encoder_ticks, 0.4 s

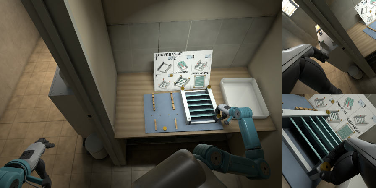R joints -47 29 75 109 71 -67 -15, 159 -644 95, -1 0 -100, 89 -45 -1, 19, tips 14 30 124, 22 65 125, 4 63 124. L joints 125 37 -47 80 95 -115 18, 434 217 578, 0 0 -100, -82 57 0, 96, tips 15 12 123, 21 -106 124, 4 -106 125. Torso joints 294. Base. Camera 73 108 1216, 43 -38 -82, -71 -70 -4
1510,2383,2899,3286,2860,1287,1879,19,14,30,124,22,65,125,4,63,124,3475,2465,1513,2963,3135,738,2258,96,15,12,123,21,-106,124,4,-106,125,294,0,0,2048

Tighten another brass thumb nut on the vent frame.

1664,2352,2807,3449,2361,1046,2546,4,16,38,122,21,58,123,4,61,123,3473,2466,1512,2964,3134,740,2259,96,15,12,123,21,-106,124,4,-106,125,295,0,0,2048
